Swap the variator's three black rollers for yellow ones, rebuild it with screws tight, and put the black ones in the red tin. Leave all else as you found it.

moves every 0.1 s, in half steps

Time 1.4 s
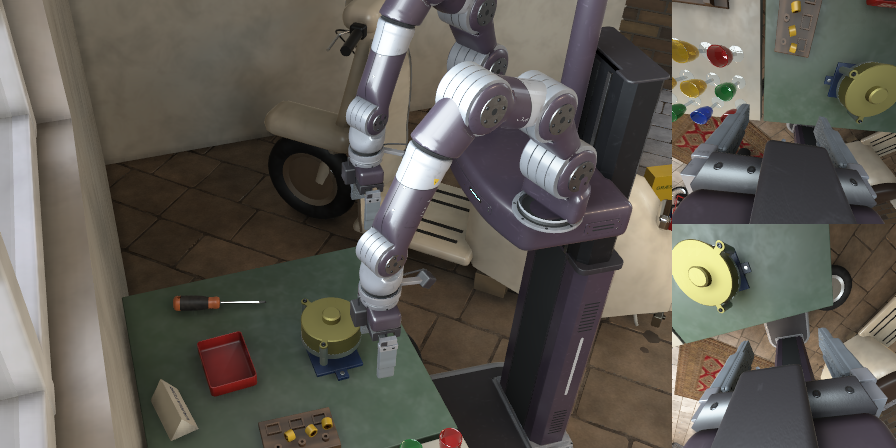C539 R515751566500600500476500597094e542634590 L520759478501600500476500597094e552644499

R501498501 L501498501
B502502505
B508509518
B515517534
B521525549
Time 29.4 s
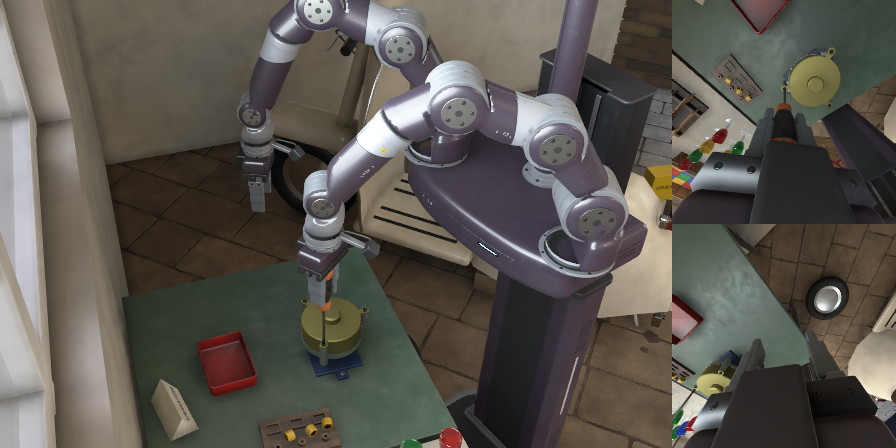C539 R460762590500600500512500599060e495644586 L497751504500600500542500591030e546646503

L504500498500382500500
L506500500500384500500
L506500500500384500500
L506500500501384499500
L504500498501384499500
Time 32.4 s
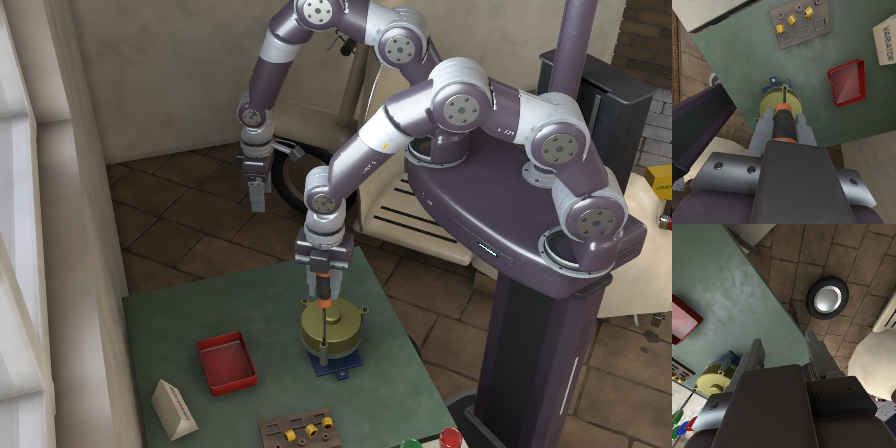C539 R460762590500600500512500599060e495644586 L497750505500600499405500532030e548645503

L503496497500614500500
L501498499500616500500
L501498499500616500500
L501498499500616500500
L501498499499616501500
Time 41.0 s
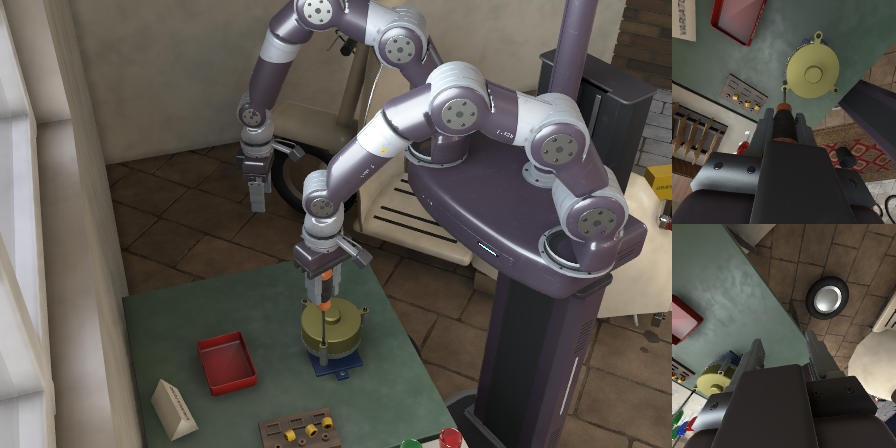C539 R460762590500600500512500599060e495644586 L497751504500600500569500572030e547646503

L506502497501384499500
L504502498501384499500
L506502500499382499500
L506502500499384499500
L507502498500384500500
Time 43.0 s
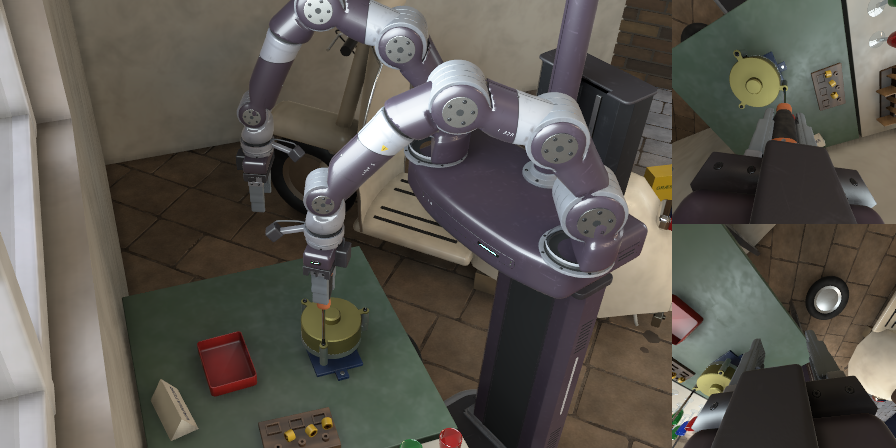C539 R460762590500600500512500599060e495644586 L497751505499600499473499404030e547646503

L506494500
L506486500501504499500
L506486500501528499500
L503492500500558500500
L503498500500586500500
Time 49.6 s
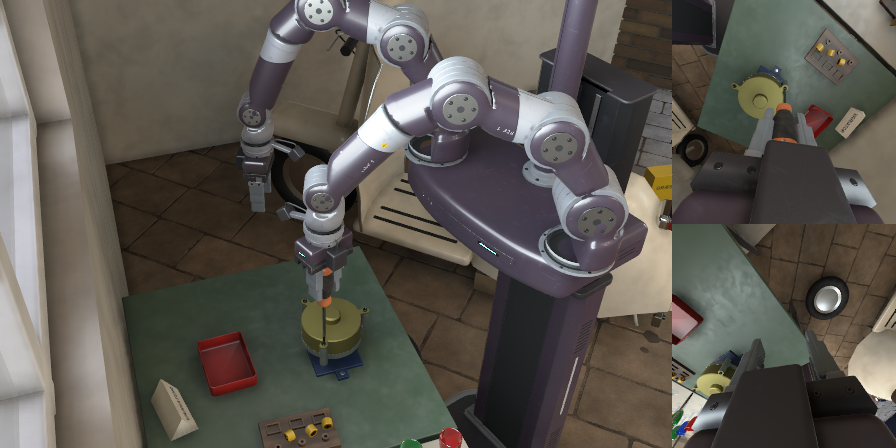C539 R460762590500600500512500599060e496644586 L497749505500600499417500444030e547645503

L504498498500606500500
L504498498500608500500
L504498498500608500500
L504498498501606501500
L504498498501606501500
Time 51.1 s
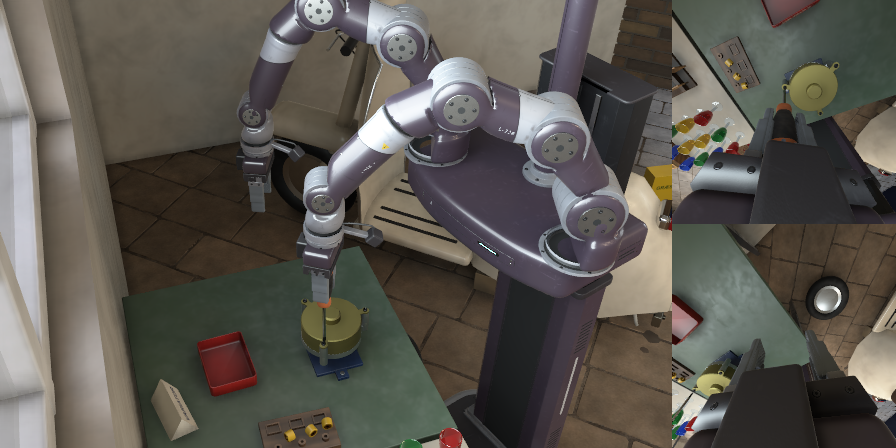C539 R460762590500600500512500599060e496644586 L497749504500600500526500596030e547645503

L501500501
L501504501
L503508500
L503508500500494500500
L503504500500470500500
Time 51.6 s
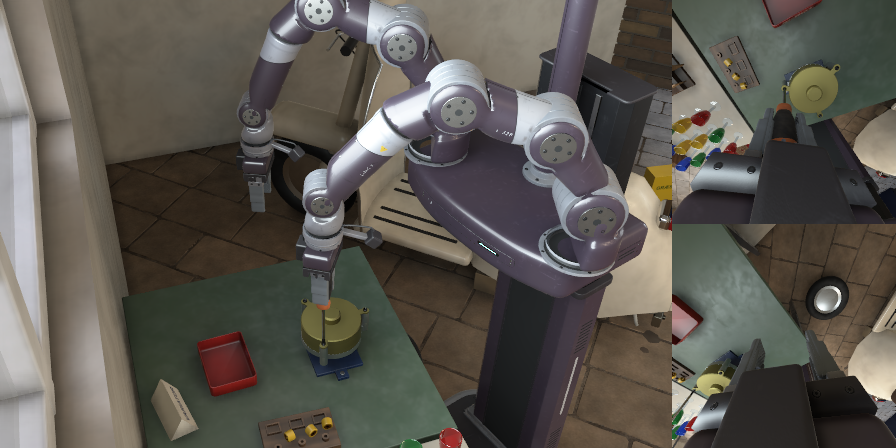C539 R460762590500600500512500599060e496644586 L497751505500600500521500598030e547646503

L504502498500442500500
L504502498501418501500
L504502498501400501500
L504502498501394499500
L504502498501392499500
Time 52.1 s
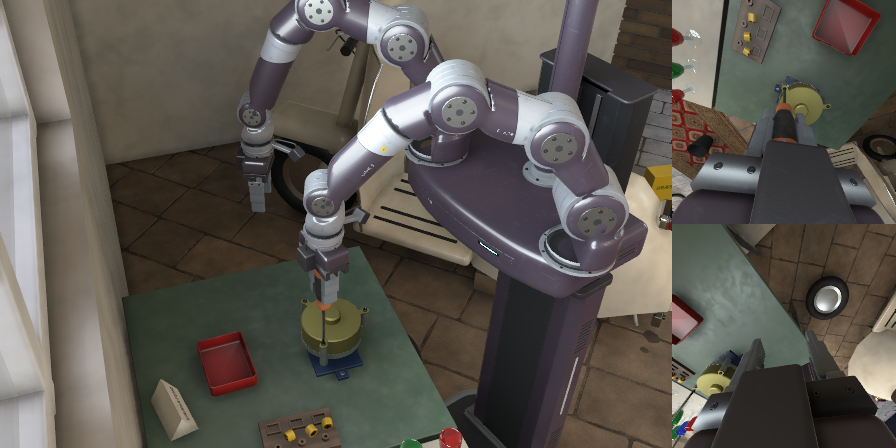C539 R460762590500600500512500599060e495644586 L497751504500600500440500580030e547646503

L506502500500392500500
L506502500500392500500
L506502500500392500500
L506502500501392499500
L504502498501392499500
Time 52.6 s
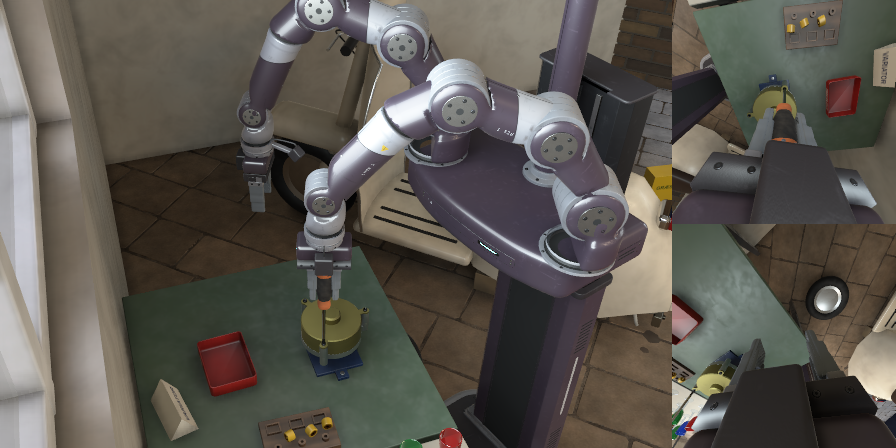C539 R460762590500600500512500599060e496644586 L497751505500600500400500490030e547646503

L504502498501392499500
L504502501500392500500
L504502501499392499500
L506502500501392499500
L504502498501398499500
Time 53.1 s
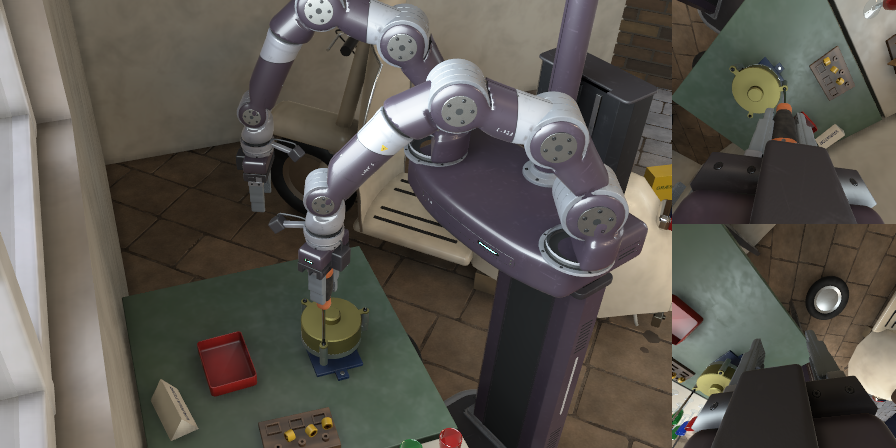C539 R460762590500600500512500599060e496644586 L497751505500600500456500410030e547646503

L504502498501436499500
L506502500
hold
hold
L506494500
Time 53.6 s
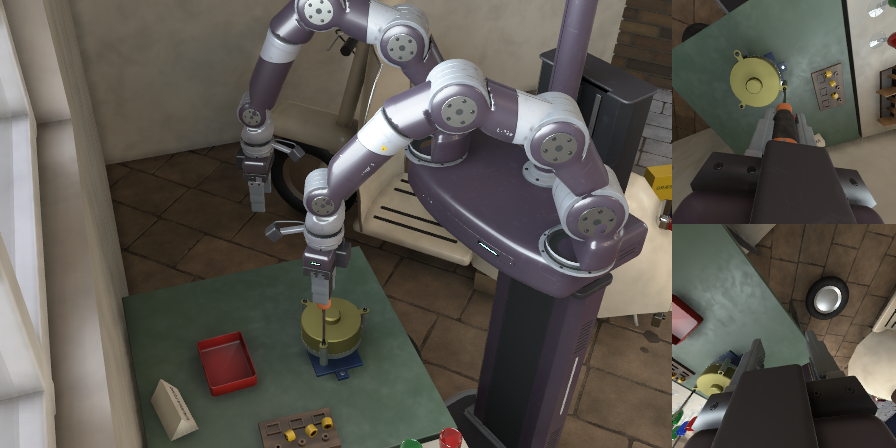C539 R460762590500600500512500599060e496644586 L497751505500600500473500404030e547646503

L506488500499506499500
L504488498499542499500
L504490498500584500500
L503492500501600501500
L501492501500604500500
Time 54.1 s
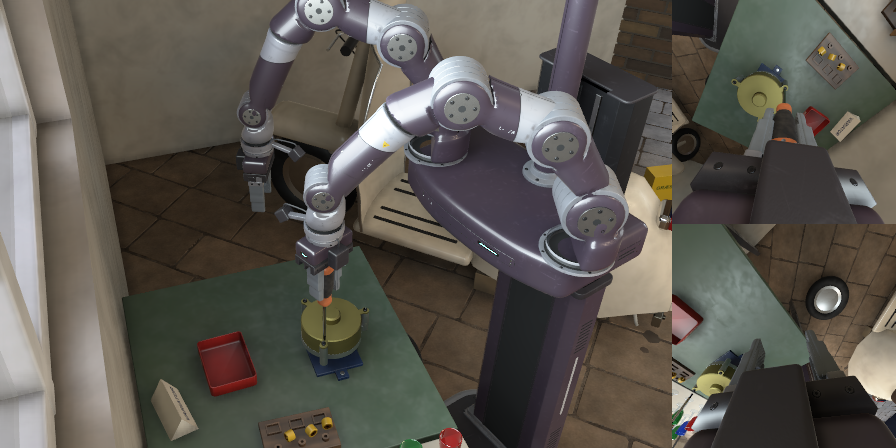C539 R460762590500600500512500599060e496644586 L497749505500600500422500437030e548644503

L503490503499604501500
L502490504499604501500
L500490508500604500500
L499488513500604500500
L496488516500604500500
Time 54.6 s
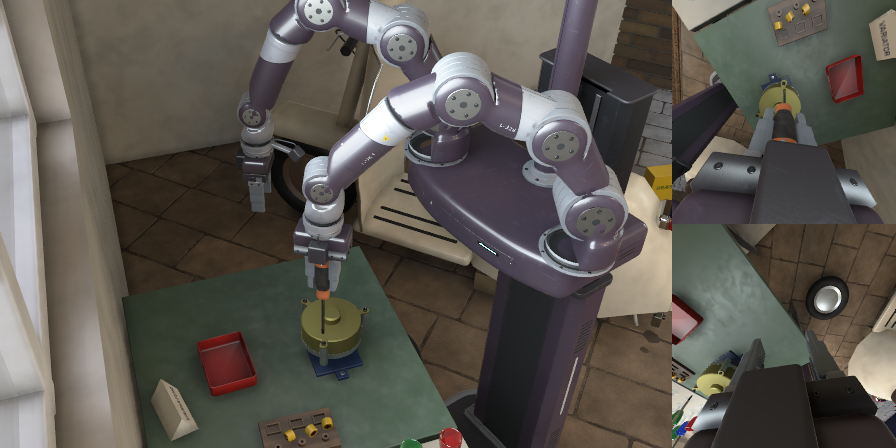C539 R460762590500600500512500599060e496644586 L496746507500600499405500532030e548643504

L495490520500604500500
L494490527500604500500
L492490531499602501500
L491492533499604501500
L490494534501604501500
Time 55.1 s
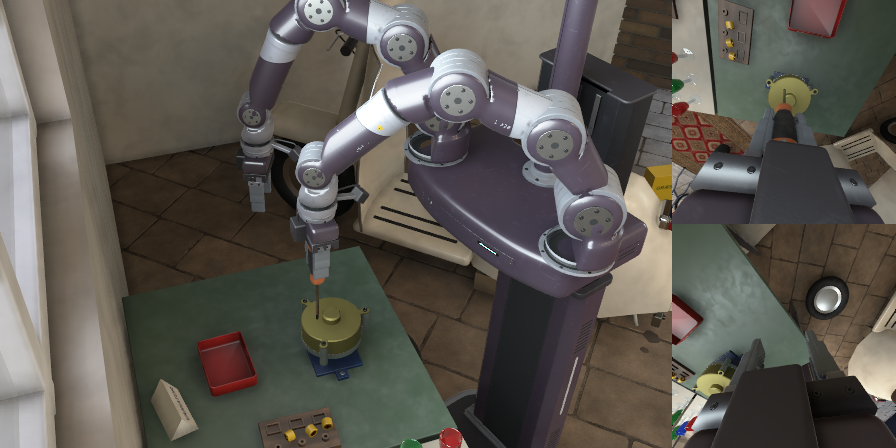C539 R460762590500600500512500599060e496644586 L493744516499600499476500597030e548644508

L488498539500604500500
L488498539500602500500
L490500540500602500500
L491502538501604501500
L491504536501604501500
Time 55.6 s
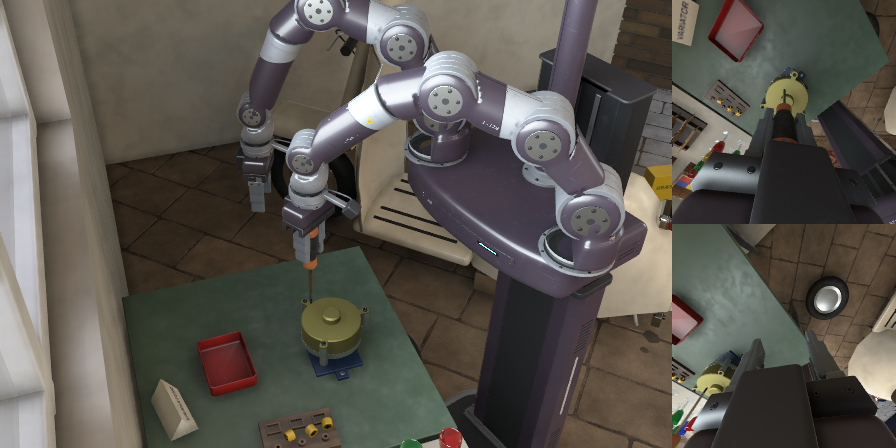C539 R460762590500600500512500599060e496644586 L490745526500600500568500573030e545648514

L492504531500604503500
L494506527500604503500
L495506523501604501500
L496508519500604500500
L498508514499604501500
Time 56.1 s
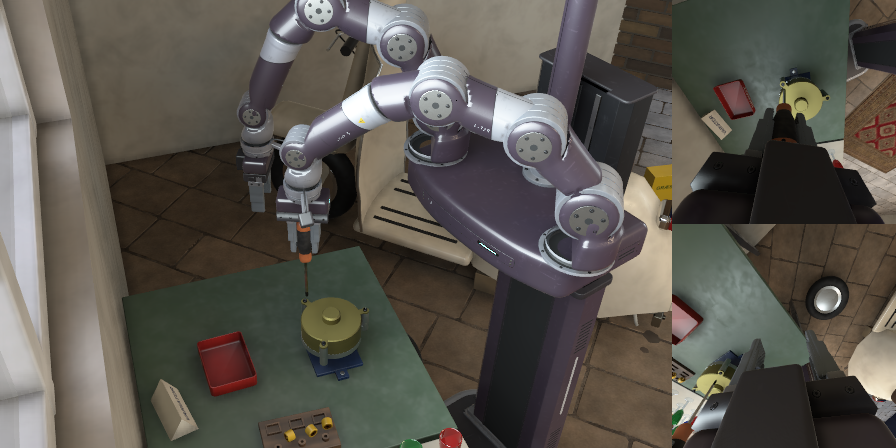C539 R460762590500600500512500599060e496644586 L487748533501600500598499482030e543652518

L500508511500604503500
L502506507501602501500
L503506503500604500500
L503504503500604503500
L503502503500604503500
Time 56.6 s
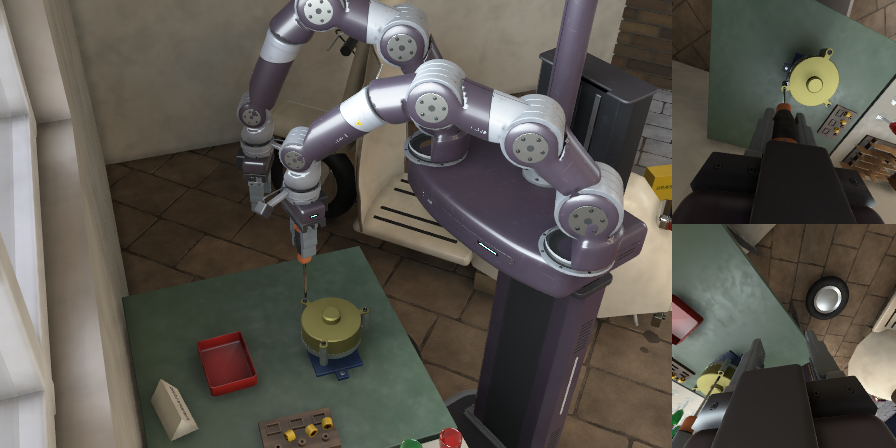C539 R460762590500600500512500599060e496644586 L487750535500600500538500407030e542654519

L503500500500596500500
L504500498500560500500
hold
hold
L503496500
hold
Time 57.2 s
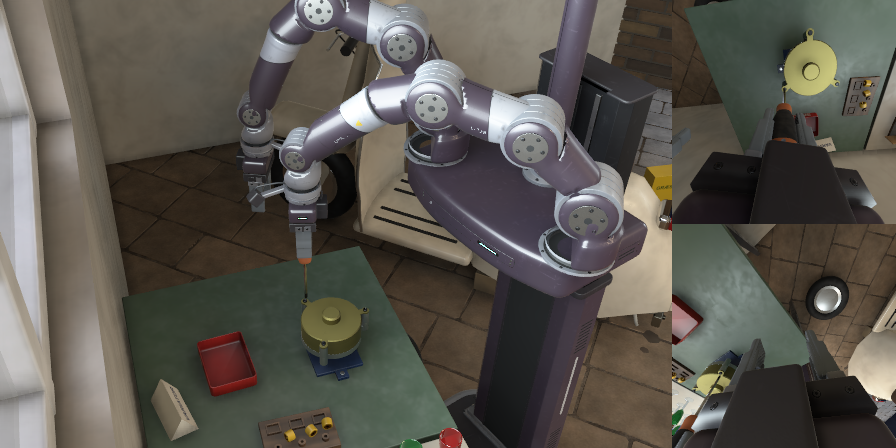C539 R460762590500600500512500599060e496644586 L487750535501600500502500400030e542654519

hold
L501498499
L497498497
L499502499
L501506499
L504508498
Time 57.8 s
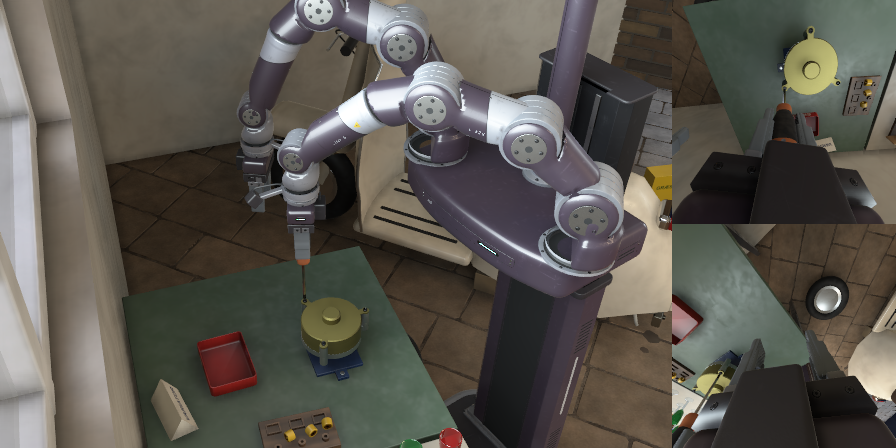C539 R460762590500600500512500599060e496644586 L486751535501600500503500400030e541655519

L504508498500496500500
L503506500500472500500
L503504500500442500500
L503502497500416500500
L503502497500398500500
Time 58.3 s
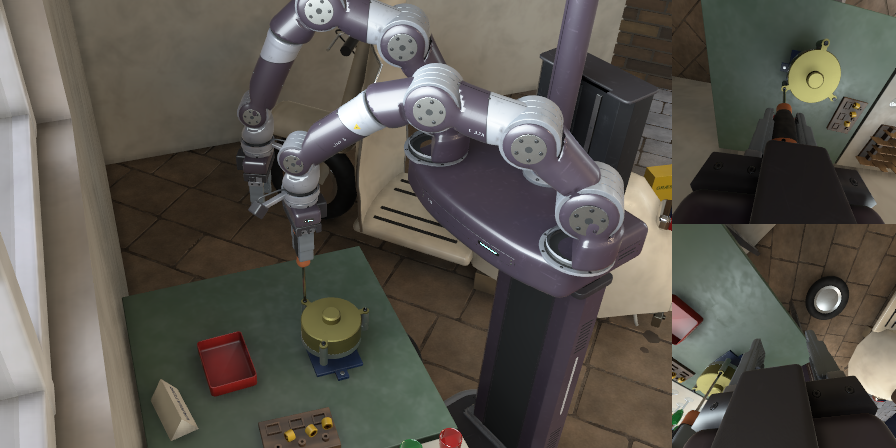C539 R460762590500600500512500599060e496644586 L486752535501600500542500409030e541656519

L503502497500390500500
L503502497500390500500
L503502497500390500500
L504502498500388500500
L504502498500388500500
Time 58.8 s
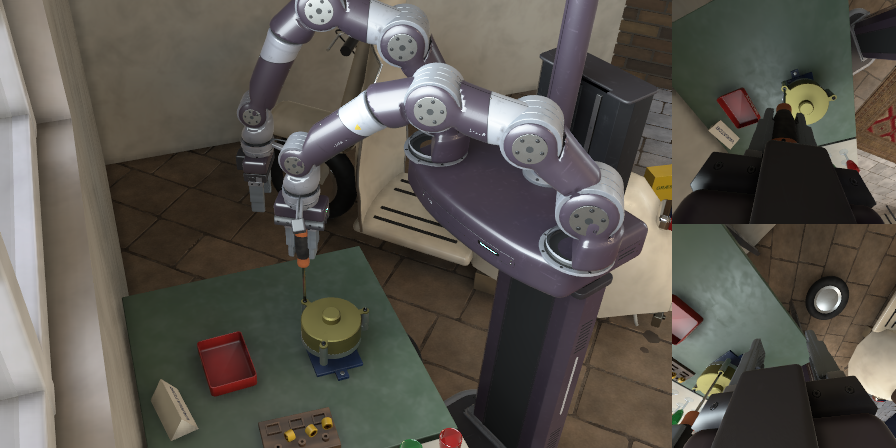C539 R460762590500600500512500599060e496644586 L486752534500600501600500491030e541655519

L506502497500390500500
L506502497501390499500
L504502498501390499500
L504502498500390497500
L506502500499388499500
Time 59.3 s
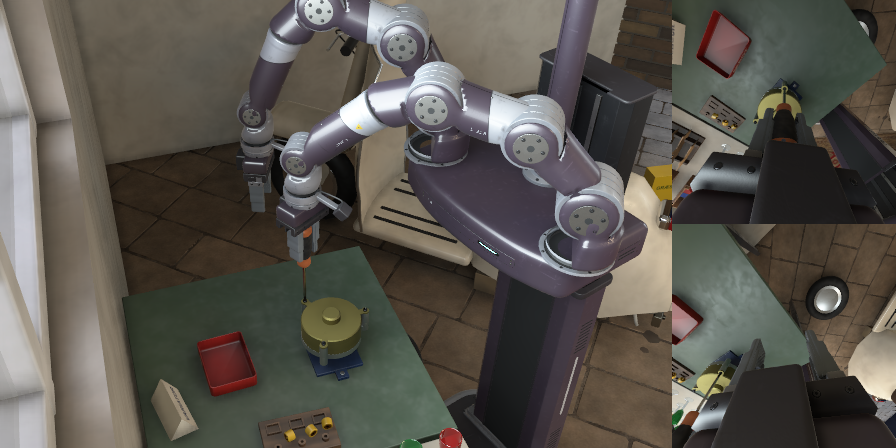C539 R460762590500600500512500599060e496644586 L486752534500600500558500582030e541655519

L506502500500388500500
L506502500500388500500
L506502500501390499500
L506502500501390499500
L504502501501390499500
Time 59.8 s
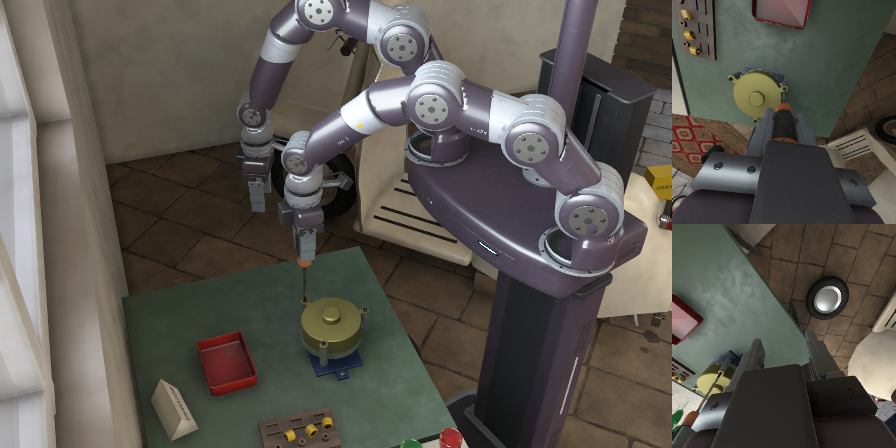C539 R460762590500600500512500599060e496644586 L487752534499600500457500591030e542655519

L504502501501388499500
L504502501501388499500
L504502501501390499500
L504502501501390499500
L504502501501390499500
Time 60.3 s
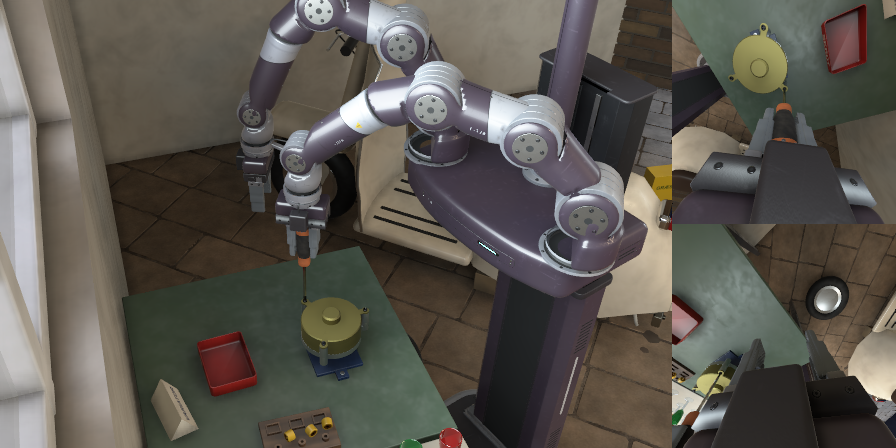C539 R460762590500600500512500599060e496644586 L487752535500600499400500508030e541655519

L501502501501388499500
L501502501501388499500
L503502500500390500500
L503502500500396500500
L503502500501436501500
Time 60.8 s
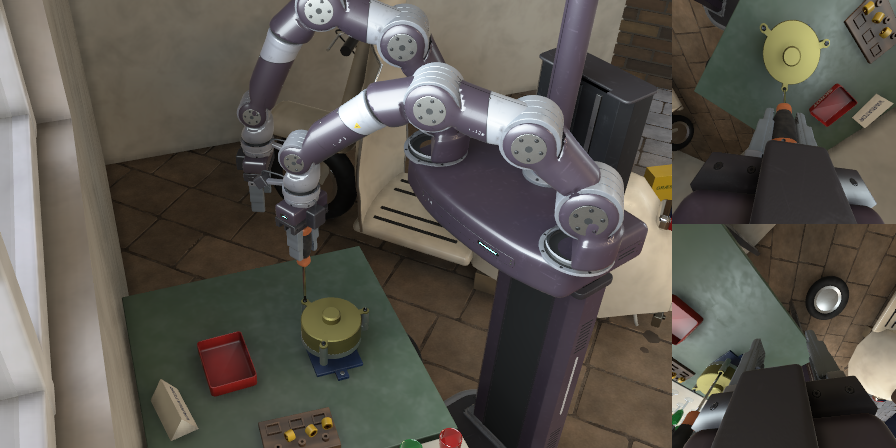C539 R460762590500600500512500599060e496644586 L486752535501600499442500418030e541656519

L503502500501478501500
hold
hold
L503494500
L503488500500504500500
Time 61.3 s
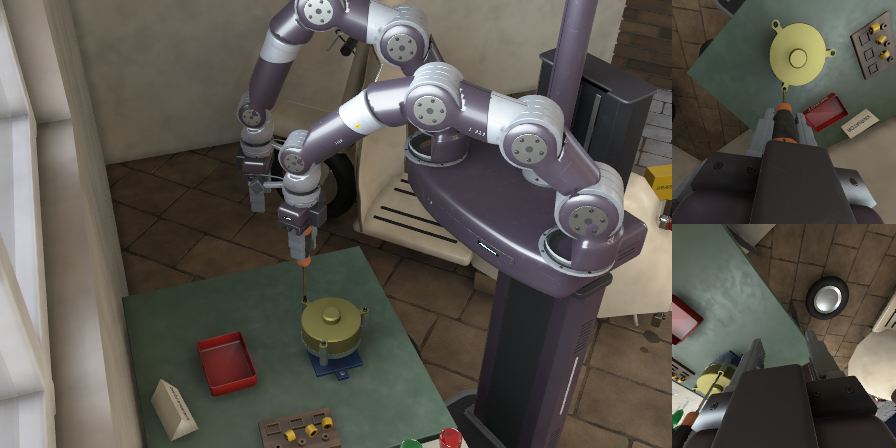C539 R460762590500600500512500599060e496644586 L486751535501600500450500413030e541655519

L503488500500528500500
L504492501500558500500
L506496500500586500500
L504498498501606501500
L504498498501614501500
